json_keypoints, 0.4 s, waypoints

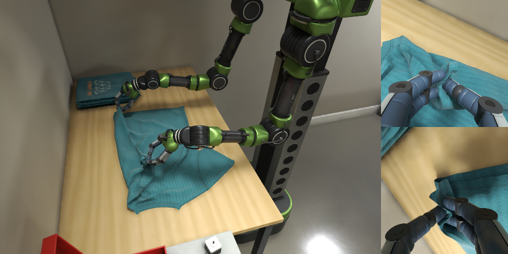R 723 -260 879, 56 6 -83, -79 32 -52, 0, tips 0 -5 144, 12 5 147, -12 4 145. L 642 183 915, 79 7 -62, 24 -95 20, 0, tips 0 5 144, 12 -7 146, -12 -7 145. Base. Camera 706 952 1716, -23 -73 -64, -96 29 1
{"right": {"points": [655.7, -267.0, 978.4, 731.1, -263.5, 884.6, 715.2, -257.2, 874.2], "thumb": [0.0, -5.4, 144.0], "index": [11.5, 4.7, 147.0], "middle": [-11.5, 4.4, 145.5]}, "left": {"points": [547.3, 174.9, 988.7, 643.9, 174.0, 916.8, 639.1, 193.0, 912.9], "thumb": [0.0, 4.9, 144.1], "index": [11.5, -6.5, 146.5], "middle": [-11.5, -7.5, 144.6]}, "base": [0.0, 0.0, 0.000]}

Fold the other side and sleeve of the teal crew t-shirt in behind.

{"right": {"points": [674.3, -267.4, 996.1, 746.6, -264.5, 899.8, 730.4, -258.2, 889.9], "thumb": [0.0, 24.5, 123.7], "index": [11.5, -22.6, 130.2], "middle": [-11.5, -20.0, 131.5]}, "left": {"points": [604.6, 182.6, 1038.0, 696.6, 181.1, 960.3, 691.5, 200.0, 956.5], "thumb": [0.0, -24.5, 123.6], "index": [11.5, 20.4, 131.1], "middle": [-11.5, 13.6, 133.4]}, "base": [-0.1, 0.0, 0.000]}
